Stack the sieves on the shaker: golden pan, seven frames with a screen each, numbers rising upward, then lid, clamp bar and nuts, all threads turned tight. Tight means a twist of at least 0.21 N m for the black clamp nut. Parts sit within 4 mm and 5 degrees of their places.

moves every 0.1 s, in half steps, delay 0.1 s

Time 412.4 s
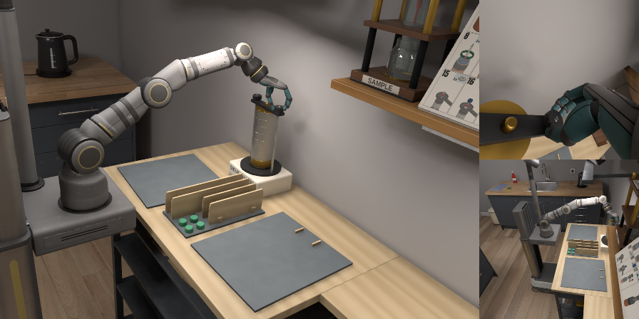C526 R548623611520598497597480485024t510520604i520556605m504557605e452606571

Rt508524492i498489496m500489495
R502498499499496498500t503509498i499496499m500496498
R502498499497482500500t500499500i500501500m500501500
R500498497493464501500t500499500i500501500
R500498497486428502500t500499500i500502500m500502500
R499500498477396504500t500499500i500503500m500503500
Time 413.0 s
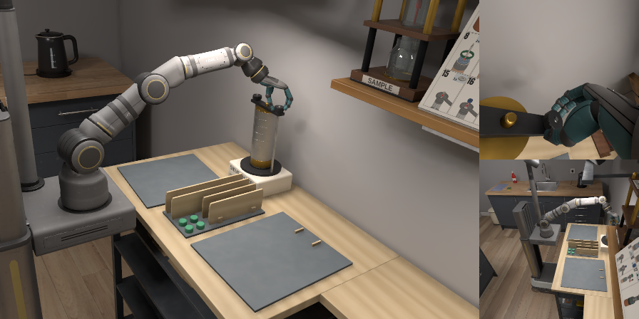C526 R549623611520598497598480498028t510517604i520558605m504558605e450603569

R500500500473374505500t500495500i500506500m500506500
R500498500475370505500t502496500i500505500
R503496497493396504500t502498500m501503500
R505498493514428507500
R504498492527454511500t501501500
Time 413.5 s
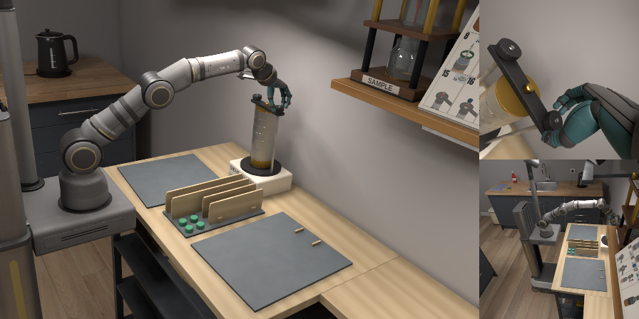C526 R548623611519598499569487571038t512513604i520564605m505564605e455600557

R504500492529468512500
R502498493522480510500
R502500496512490505500
hold
hold
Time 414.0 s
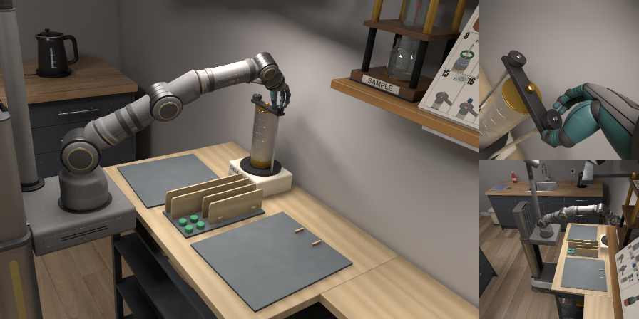C526 R549623611512598517556480580037t512514604i520564605m505564605e462606552

hold
R500498500500502500500t501503500i500498500m500497500
R500498500500504500500t501508500i500492500m500491500
R500498500500506500500t500512500i500489500m500489500
R500500500500506500500t500503499i499500500m500499499
R500500500500510500500t501513497i499499499m500498498
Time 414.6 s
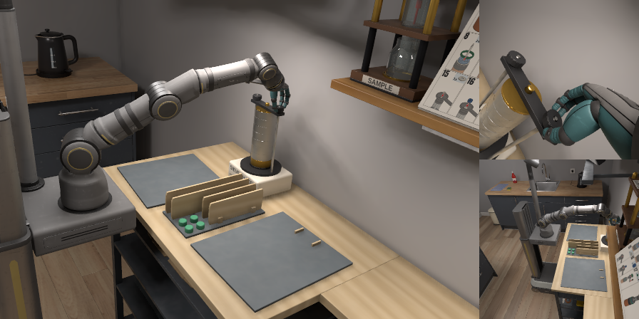C526 R548623611512598517557479579027t512518605i520558605m505557606e461605552

R500500500500514500500t503524492i498492497m500492495
R500498500500526500500t504530489i499488497m499488495
R500498503500536500500
R500498503500544500500t505530488i499486496m499486495
R500498503502546499500i498486496
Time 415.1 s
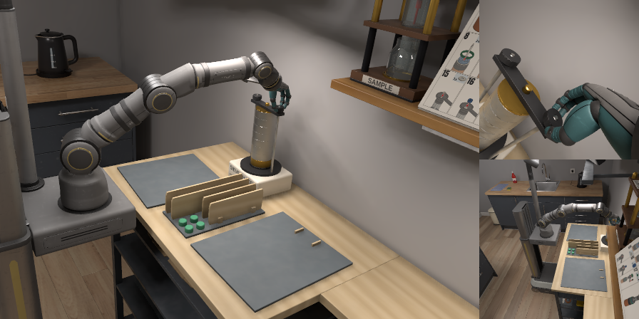C526 R548623610514598515567480571024t511521604i520558605m505557604e457599551

R501498502502548499500
R501498502502548499500t509530488m500485494
R500498503500548500500
R501496504500548500500
R501496504499550498500t512529488
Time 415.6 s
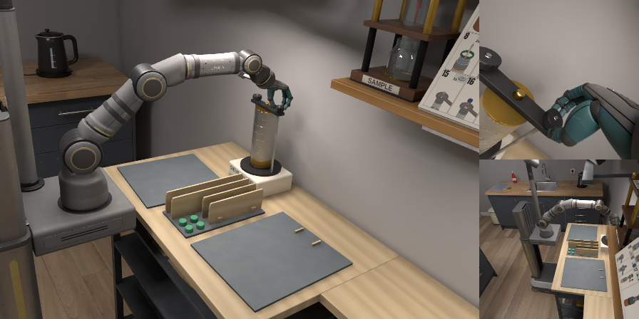C526 R548623610518598510587480546023t507522603i521557605m505557605e450594556

R501496504500550497500
R500496503500550497500
R501496504502548499500
R503496503502548499500t513530488i497486495
R501496504500548497500
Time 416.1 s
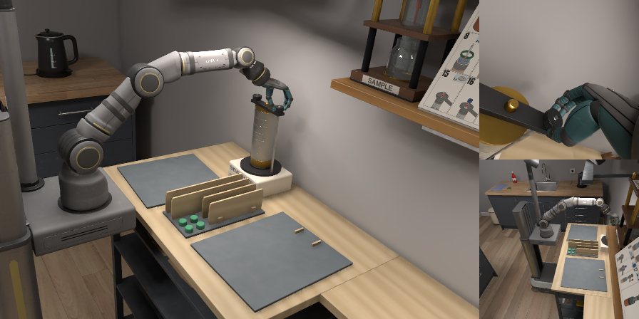C526 R548623610520598503597480514023t508522603i521557605m505557605e447596564

R501496504500544497500
R501496504500538497500t514531488m500487495
hold
hold
R501496502500506500500t515531487
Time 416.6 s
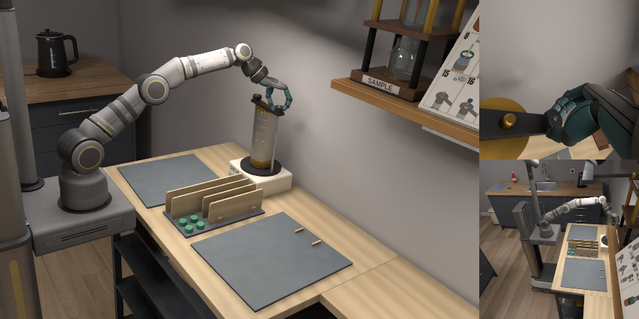C526 R548623610520598497597480487023t508521604i520557605m505556605e451604570

hold
hold
hold
hold
R501498504500500497500t508517495i498493498m500493497
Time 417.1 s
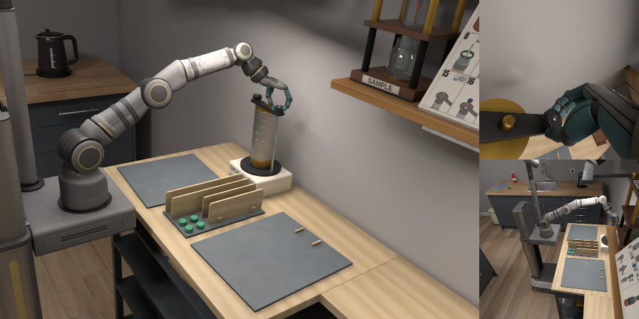C526 R548623610519598496597480485023t510521604i520557605m505556605e452607571

Rt499500500i500499500m500499500
R501496504500496497500t500499500i500501500m500501500
R500498503499492498500t501499500i500502500m500501500
R500498503496476501500t502499500i500502500m500502500
R500498500491456502500t502499500i500503500m500502500
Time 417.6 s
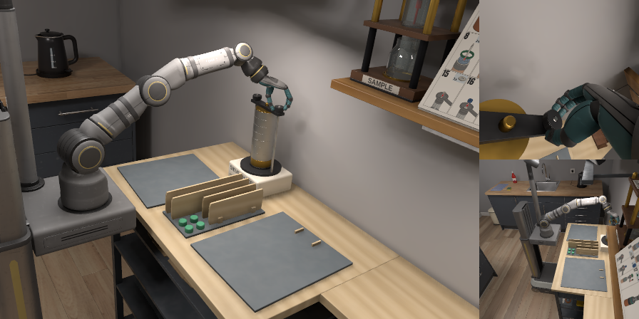C526 R548623611520598497597479488029t508517604i520559605m505559605e451605571

R502500499484422503500t503495500i500505500m500506499
R502500499477394504500t504495500
R500500500474374504500t503497500i500502500m500503500
R500498500477372504500t501500500
R503496497494400505500
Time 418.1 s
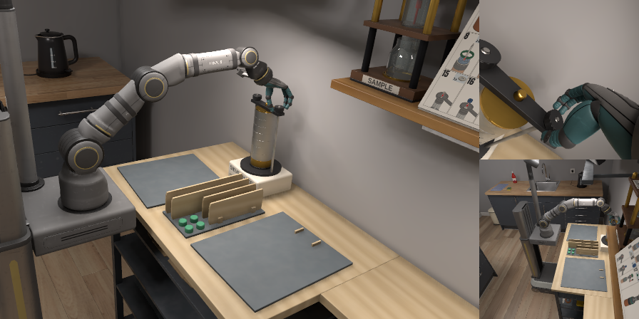C526 R548624611520598495585485551038t512513604i520564605m505564605e450597561

R505496493514434507500t500501500
R504498492527460511500
R502498490532474513500
R502498493522484510500
R502500496512492505500
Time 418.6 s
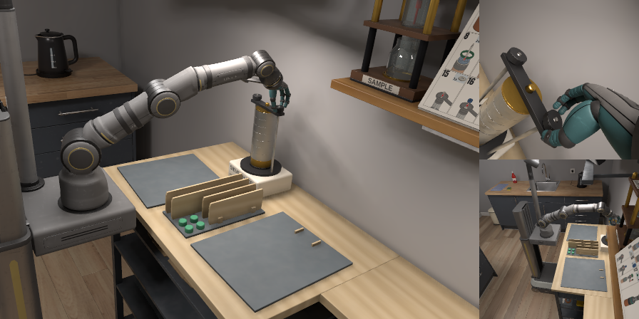C526 R548623611514598514557481580037t512514604i520564605m505564605e460604553

hold
hold
hold
hold
Rt500505500i500495500m500495500
R500498500500504500500t500511500i500490500m500489500
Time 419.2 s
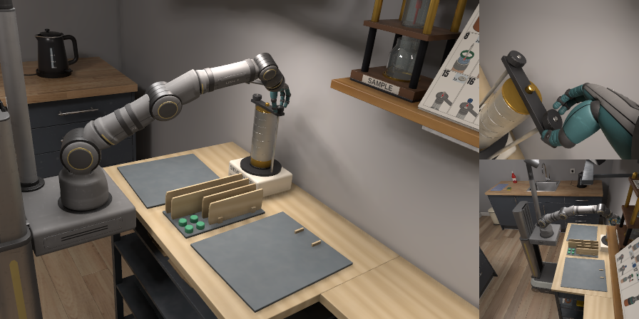C526 R549623611512598517556479580037t512514604i520563605m505564605e461605552

R500498497500506500500t500511500i500490500m500489500
R500498500500508500500t501503499i500502500m500501499
R500500500500510500500t502514496i499498499m500497497
R500500500500514500500t503526492i498492497m500491495
R500498500500526500500t503529489i498488496m499488495
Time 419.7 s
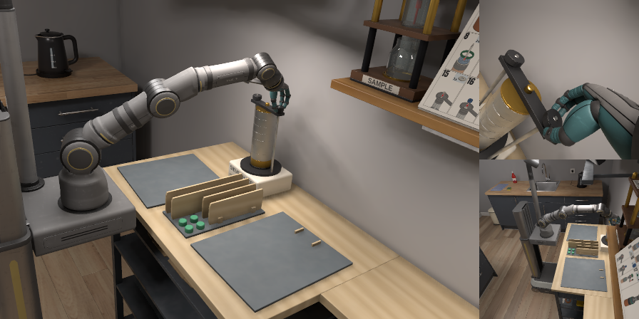C526 R548623610513598516560479577027t513519604i520558605m505558604e460603551

R500498503500538500500t503531489i498486496m499486495
R500498503500548500500i498485496m499485495
R501498502502552499500
R503498500502552499500t508530488
R502498499502552499500
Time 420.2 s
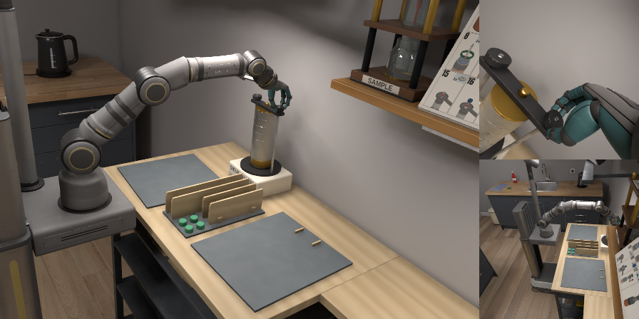C526 R548623611516598512579480558023t507521604i520556605m504557605e453596553

R502498499499552498500
R502496499499552498500t512530488m500485493
R502496499499546498500
R502496499502538499500
R502496499502526499500
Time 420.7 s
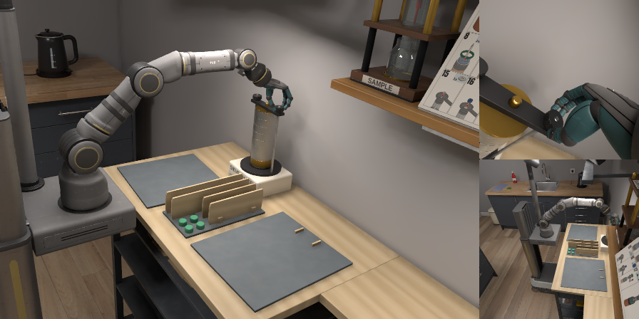C526 R548623611520598505594480527023t507521604i521556605m505557605e448594560

Rt513530488
hold
R503498497
hold
Rt513531487i497486495
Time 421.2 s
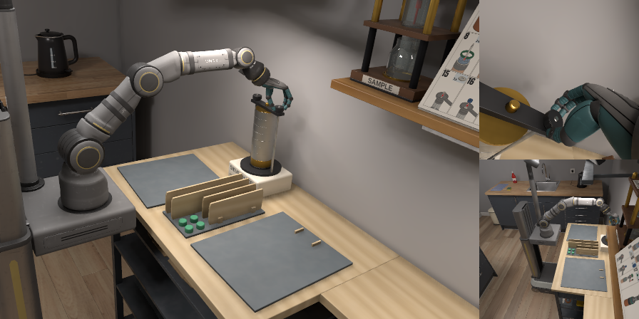C526 R548623611520598504596479519023t508521604i521556605m505557605e447595563

R503498497500508500500
R502498499500520500500
R502498499500532500500
R503498500502538499500
R503498500502540499500t513531488
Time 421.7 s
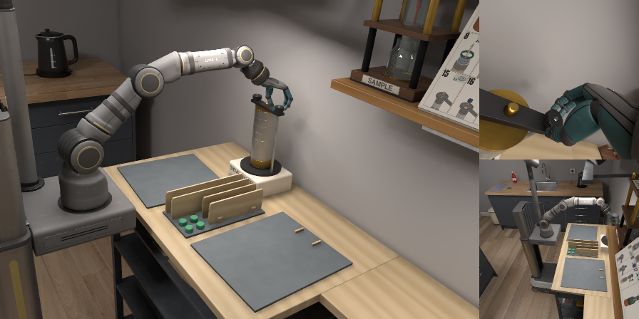C526 R548623611520598502598480509023t510521604i521556605m505557605e447596565

R503498500502542499500
R502498499500536500500
R502498499
hold
hold
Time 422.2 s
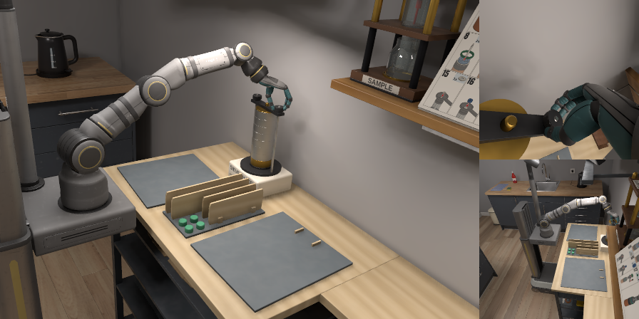C526 R548623611520598497597480487024t511520604i521556605m505557605e451605571

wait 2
Rt507517495i498493498m500492497
R502498499500500497500t499500500i500499500m500499500
R502498499499498498500t500499500i500501500m500501500
R500498497499492498500t501499500i500502500m500502500
R500500497496478501500t501499500i500502500m500502500
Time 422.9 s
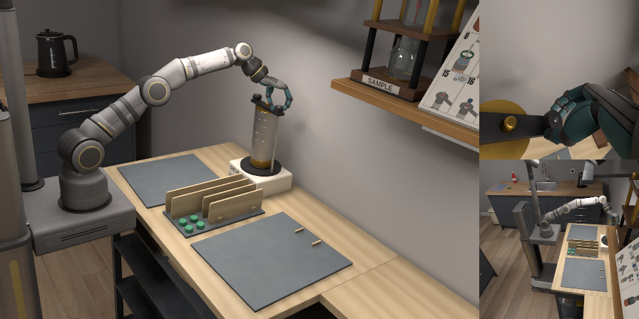C526 R548623611520598497597480487027t510518604i521557605m505558606e451605571

R502500499491456502500t501498500i500503500m500503500
R502502499484424503500t502495500i499506500m500505500
R502500499477394504500t502496500i499505500
R498500501474374504500t501498500m501502500
R500496500477372504500t501501500m501501500
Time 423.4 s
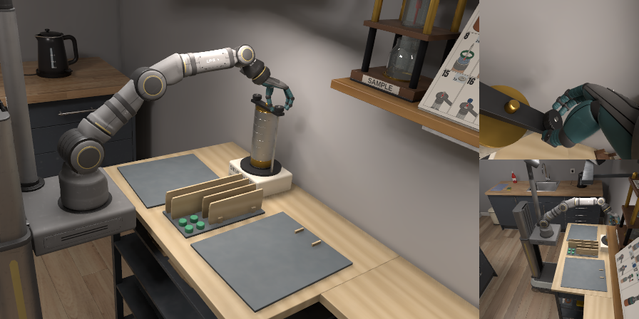C526 R549624611519598496595482525037t512514604i520563605m505563605e449597564

R503496497495400504500
R505496493514434507500
R504498492527462511500
R501498492529474512500
R502500493522484510500
